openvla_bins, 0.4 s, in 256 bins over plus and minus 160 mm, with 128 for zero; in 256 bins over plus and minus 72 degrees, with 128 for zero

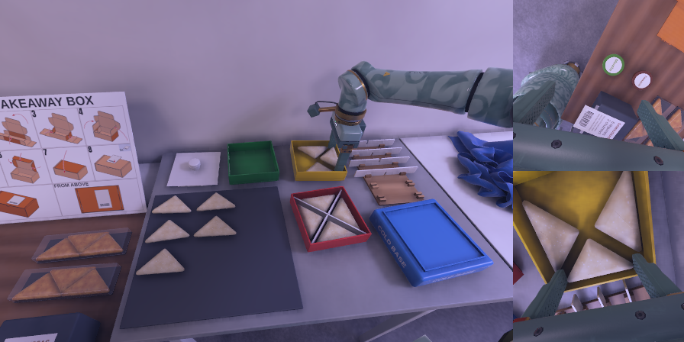R 224 -44 649, 0 70 72, 4 -72 70, 87. L -463 270 178, 1 70 71, -35 -66 66, 110. Base. Head -21 46. Camera 471, 0 -70 -71

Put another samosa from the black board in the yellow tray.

128 128 127 128 128 128 237 128 128 128 128 128 128 255 128 128 128 128 128
